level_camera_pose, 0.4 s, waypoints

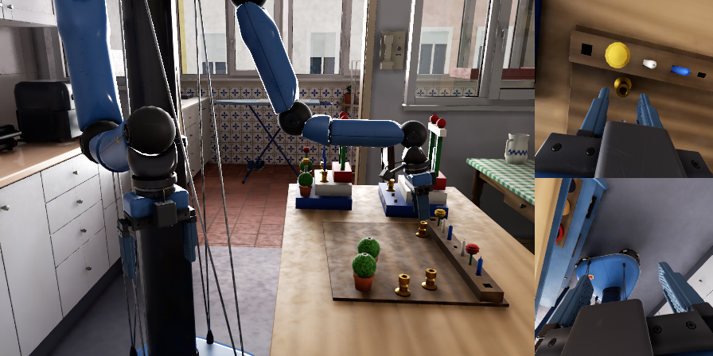R -182 330 653, 0 100 0, -83 0 -56, 94. L 430 415 1113, 20 98 0, -4 1 -100, 40. Base. Camera 495, 0 27 96, 100 0 0
R455582413500600500417500444094 L607604528520598500496501400040 B500500500

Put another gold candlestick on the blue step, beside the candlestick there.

L610613528520598499495500400040
